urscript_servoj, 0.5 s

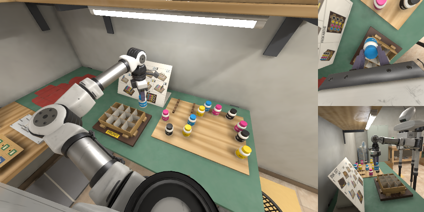R joints -76 97 80 98 82 99 32, 700 229 197, -1 0 -100, -82 -58 1, 35. Torso joints 630. Base. Head 14 46. Camera 248 19 623, 68 17 -72, 24 -97 0
servoj([-1.3210, 1.6927, 1.3983, 1.7044, 1.4230, 1.7306, 0.5516])
rq_move(174)
set_torso([0.630])
set_base([0.000, 0.000, 0.0000])
set_head([0.2404, 0.7994])

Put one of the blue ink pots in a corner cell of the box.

servoj([-1.3672, 1.6871, 1.4293, 1.4278, 1.4785, 1.7327, 0.8802])
rq_move(187)
set_base([0.000, 0.000, 0.0001])
